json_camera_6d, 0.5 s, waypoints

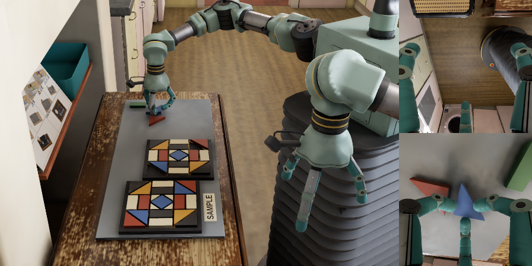R -150 -81 1710, -1 85 52, 24 -50 83, 28, tips 0 -23 133, 19 11 133, -18 10 132. L 211 116 866, -1 85 52, -51 -45 73, 142, tips 0 82 147, 71 -41 147, -71 -41 147. Base. Camera 1600, 1 -85 -52
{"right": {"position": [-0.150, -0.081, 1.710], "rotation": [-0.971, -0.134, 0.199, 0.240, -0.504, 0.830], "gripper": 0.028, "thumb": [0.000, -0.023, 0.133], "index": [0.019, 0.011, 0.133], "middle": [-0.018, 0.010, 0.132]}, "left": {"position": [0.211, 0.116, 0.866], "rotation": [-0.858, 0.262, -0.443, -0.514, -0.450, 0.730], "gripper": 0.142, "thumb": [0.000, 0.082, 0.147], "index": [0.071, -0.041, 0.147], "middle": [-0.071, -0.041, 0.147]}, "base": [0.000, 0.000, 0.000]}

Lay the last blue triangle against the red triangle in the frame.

{"right": {"position": [-0.100, -0.059, 1.619], "rotation": [-0.677, -0.390, 0.624, 0.736, -0.343, 0.583], "gripper": 0.014, "thumb": [0.000, -0.021, 0.131], "index": [0.014, 0.008, 0.130], "middle": [-0.015, 0.009, 0.130]}, "left": {"position": [0.212, 0.116, 0.866], "rotation": [-0.857, 0.261, -0.444, -0.514, -0.451, 0.729], "gripper": 0.142, "thumb": [0.000, 0.082, 0.147], "index": [0.071, -0.041, 0.147], "middle": [-0.071, -0.041, 0.147]}, "base": [0.000, 0.000, 0.000]}
